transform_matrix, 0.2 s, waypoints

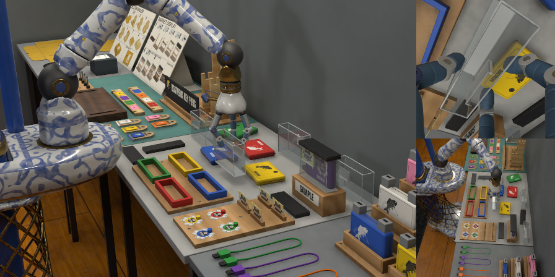R 501 -195 120, 0 0 -100, 100 1 0, 45, tips 0 -33 146, 24 16 145, -24 16 145. Base. Camera -216 -1772 780, 35 87 -35, 92 -39 -4
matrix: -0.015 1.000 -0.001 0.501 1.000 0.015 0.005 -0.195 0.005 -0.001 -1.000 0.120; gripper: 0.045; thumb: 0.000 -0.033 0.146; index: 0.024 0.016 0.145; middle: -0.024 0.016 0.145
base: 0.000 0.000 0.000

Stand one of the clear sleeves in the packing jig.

matrix: 0.151 0.989 -0.012 0.495 0.989 -0.151 -0.001 -0.199 -0.003 -0.011 -1.000 0.133; gripper: 0.030; thumb: 0.000 -0.023 0.143; index: 0.020 0.010 0.144; middle: -0.020 0.010 0.144
